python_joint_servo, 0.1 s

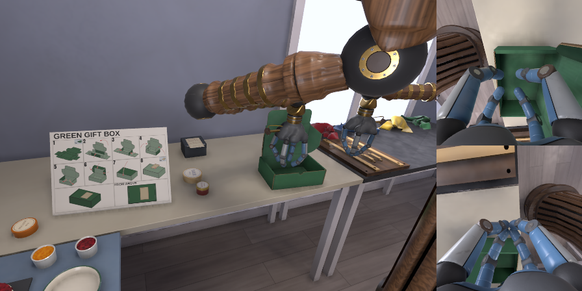R joints 71 74 -108 131 66 -87 -66, 481 -285 141, 0 0 -100, -62 78 0, 6, tips 0 -13 179, 13 0 179, 0 13 179, -13 0 179. L joints 37 70 -103 119 66 -89 -57, 519 48 125, 0 0 -100, 79 61 0, 44, tips 0 33 178, 30 0 178, 0 -30 178, -32 -2 179. Torso joints 397. Base. Camera -239 662 632, 84 -32 -44, -34 -94 4
right.servo_j([1.246, 1.295, -1.883, 2.290, 1.155, -1.524, -1.146])
right.gripper.move(0.006)
right.move_thumb(0.000, -0.013, 0.179)
right.move_index(0.013, 0.000, 0.179)
right.move_middle(0.000, 0.013, 0.179)
right.move_ring(-0.013, 0.000, 0.179)
left.servo_j([0.637, 1.222, -1.793, 2.076, 1.153, -1.554, -1.001])
left.gripper.move(0.044)
left.move_thumb(0.000, 0.033, 0.178)
left.move_index(0.030, 0.000, 0.178)
left.move_middle(0.000, -0.030, 0.178)
left.move_ring(-0.032, -0.002, 0.179)
torso.move(0.397)
base.move(0.000, 0.000, 0.000)

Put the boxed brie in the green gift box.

right.servo_j([1.246, 1.295, -1.883, 2.289, 1.155, -1.524, -1.146])
right.gripper.move(0.004)
right.move_thumb(0.000, -0.012, 0.179)
right.move_index(0.012, 0.001, 0.179)
right.move_middle(0.000, 0.011, 0.178)
right.move_ring(-0.012, 0.000, 0.179)
left.servo_j([0.703, 1.226, -1.819, 2.137, 1.147, -1.560, -1.003])
left.gripper.move(0.076)
left.move_thumb(0.000, 0.050, 0.179)
left.move_index(0.049, 0.000, 0.179)
left.move_middle(0.000, -0.049, 0.179)
left.move_ring(-0.051, -0.001, 0.179)
